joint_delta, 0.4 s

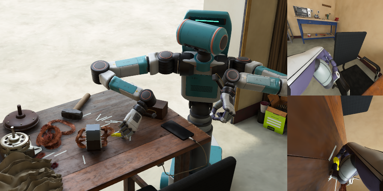R joints 91 74 -90 139 22 -94 42, 498 -350 1, 12 -70 -71, 99 16 1, 3, tips 17 35 103, 17 69 105, 7 36 86, -9 31 78, -19 32 70. L joints 111 50 -79 134 50 -84 135, 560 72 171, 40 -58 -71, -82 -57 1, 0, tips 17 -40 103, 20 -52 102, 7 -33 78, -8 -30 71, -17 -31 63. Torso joints 171. Camera 2106 51 1145, -86 -16 -49, -18 98 0

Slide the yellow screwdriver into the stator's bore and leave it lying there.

R498499497499503501497497t501509496i502487495m500496493r500498493l503499493 L501499500500500500500501t500499499i500500500m500500500r499500499l501500501
